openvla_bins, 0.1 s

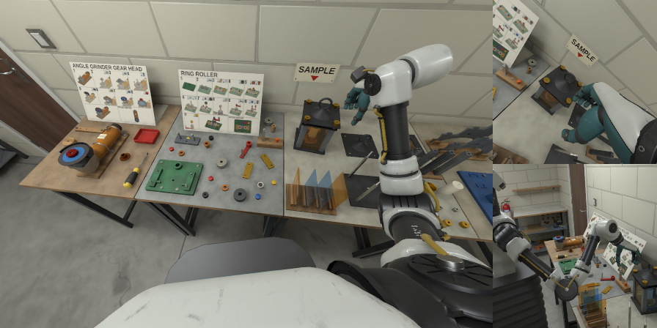R 345 -167 573, 1 57 82, 9 -82 57, 63, tips 15 8 124, 21 86 125, 4 86 125, -12 87 122, -27 88 109. Base. Head -6 55. Camera 697, -1 -57 -82

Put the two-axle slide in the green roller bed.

127 128 128 128 128 128 168 128 128 128 128 128 128 128 128 128 128 128 128 128 128 128 131 141 129 128 128
